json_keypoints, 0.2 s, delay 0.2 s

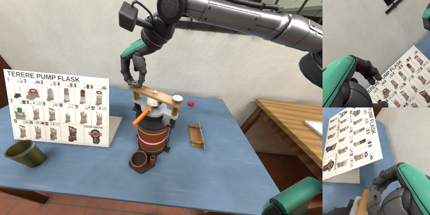R 525 -62 297, -1 0 -100, 78 62 -1, 21, tips 15 30 124, 24 65 125, 7 66 126, -10 41 57, -22 41 52. L 427 373 469, 29 -20 -94, -76 54 -35, 40, tips 15 -19 124, 24 -74 126, 6 -74 125, -10 -41 66, -21 -39 60. Base. Head -19 27. Camera 190 -29 470, 71 -29 -64, -31 -95 8
{"right": {"points": [525.7, -62.0, 416.9, 509.0, -74.8, 297.1, 540.8, -49.6, 296.8], "thumb": [14.9, 30.1, 123.7], "index": [23.6, 64.8, 125.0], "middle": [6.8, 66.3, 125.6], "ring": [-9.8, 41.0, 56.8], "little": [-21.8, 41.2, 51.6]}, "left": {"points": [392.8, 396.6, 581.9, 404.5, 389.2, 458.9, 450.4, 356.6, 480.0], "thumb": [14.9, -19.1, 124.3], "index": [23.5, -74.3, 125.6], "middle": [6.0, -74.2, 125.0], "ring": [-9.6, -40.6, 65.8], "little": [-21.3, -39.3, 59.6]}, "base": [0.0, 0.0, 0.000], "head": [-0.327, 0.474]}

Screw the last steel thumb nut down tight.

{"right": {"points": [525.1, -60.3, 416.7, 511.6, -57.2, 296.8, 536.9, -62.2, 296.6], "thumb": [17.3, 49.6, 117.0], "index": [22.0, 55.1, 122.2], "middle": [6.1, 53.1, 120.6], "ring": [-10.7, 43.4, 55.3], "little": [-21.7, 41.9, 51.0]}, "left": {"points": [392.7, 396.4, 581.6, 404.4, 389.0, 458.7, 450.4, 356.4, 479.7], "thumb": [14.8, -19.2, 124.3], "index": [23.5, -74.4, 125.6], "ring": [-9.7, -40.6, 65.7], "little": [-21.1, -39.4, 59.7]}, "base": [-0.1, 0.0, 0.000]}
